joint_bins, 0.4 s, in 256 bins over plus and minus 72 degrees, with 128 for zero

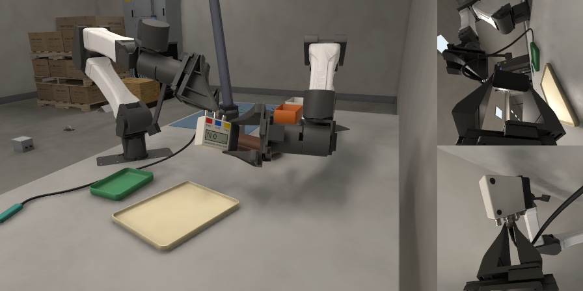R joints 22 -56 156 7 67 -38, 298 -159 167, 67 69 -26, -71 50 -50, 13. L joints 39 53 92 -72 6 79, 317 -131 105, -54 -84 3, 38 -28 -88, 60. Camera 937 -391 319, -88 34 -32, 36 93 -2

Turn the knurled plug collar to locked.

170 121 148 92 201 150 27 127 128 128 128 128 128 168
